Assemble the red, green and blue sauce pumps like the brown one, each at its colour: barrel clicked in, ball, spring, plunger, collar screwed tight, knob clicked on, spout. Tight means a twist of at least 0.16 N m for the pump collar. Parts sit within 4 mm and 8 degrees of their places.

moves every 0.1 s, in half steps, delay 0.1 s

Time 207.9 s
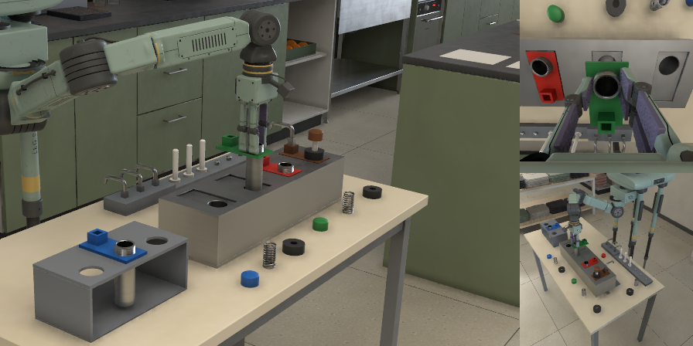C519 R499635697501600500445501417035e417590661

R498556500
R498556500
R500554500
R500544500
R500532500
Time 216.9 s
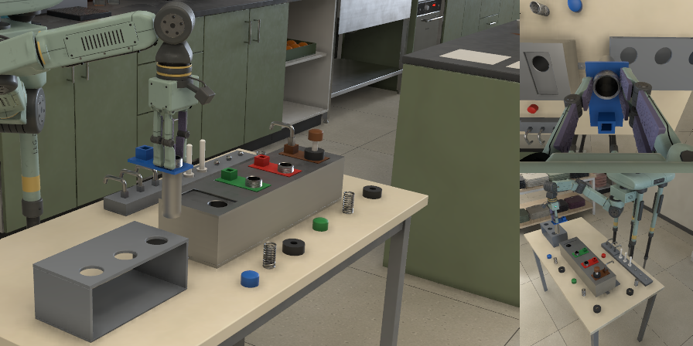C519 R462623637500600500445500416035e375588643

R551496591
R551498593
R551498593
R551500587
R540508566500502500500
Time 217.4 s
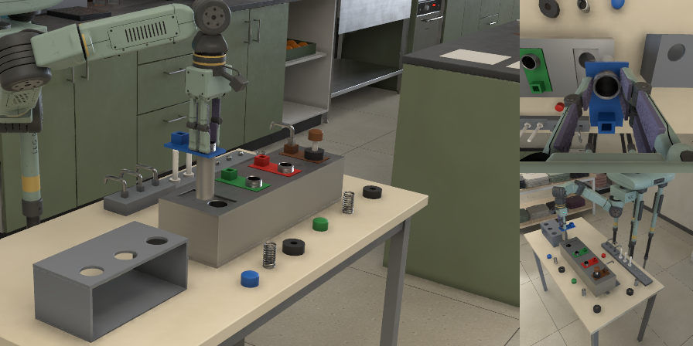C519 R476622662500600500445500416035e389585648

R525516545
R509512520
hold
hold
hold
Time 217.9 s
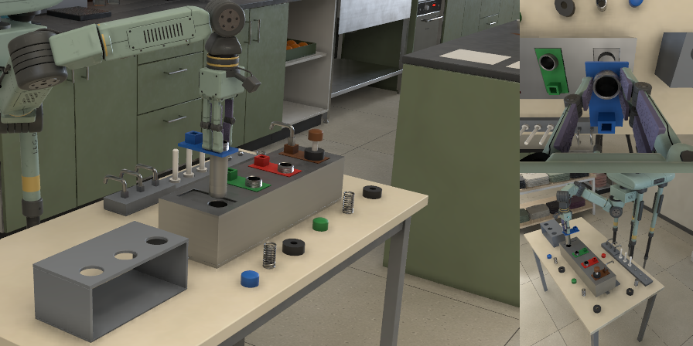C519 R481625670500600500444500417035e396585650

R500514500500500498500
R500528498
R500534498
R500528500
R500516500
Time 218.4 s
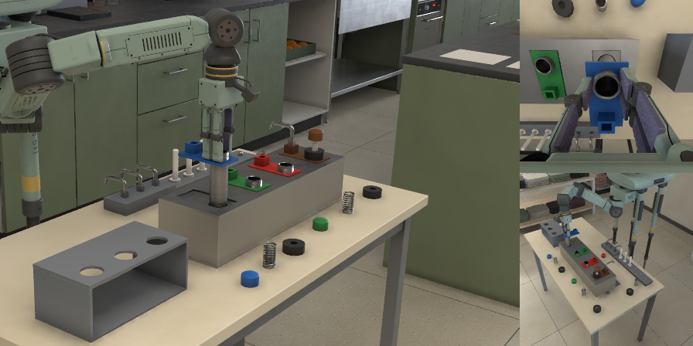C519 R481631670501600500444500417035e395587649

hold
hold
hold
R500516500
R500536500
